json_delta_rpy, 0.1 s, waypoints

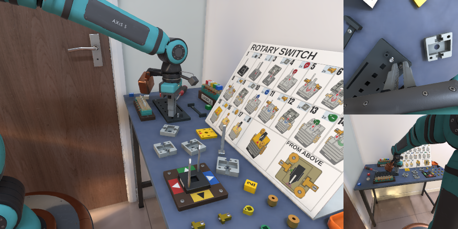R 621 178 815, 0 0 -100, -47 -88 0, 11. Camera 488 -516 1119, 17 90 -40, 98 -19 0

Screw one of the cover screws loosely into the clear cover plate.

{"arm": {"position": {"x": 0.3, "y": -0.2, "z": 9.5}, "rotation": {"roll": -0.6, "pitch": 0.0, "yaw": -0.5}, "grip": 0.00}}
